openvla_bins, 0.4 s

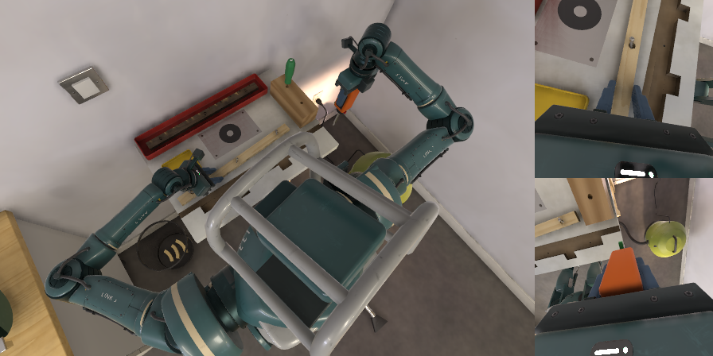R 240 -244 841, -5 36 93, 81 -53 25, 42. L -172 -9 923, 45 -9 89, 64 73 -25, 30. Base. Camera 884, 4 -36 -93

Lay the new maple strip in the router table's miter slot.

128 128 128 128 128 128 74 128 127 125 128 128 128 0 128 128 128
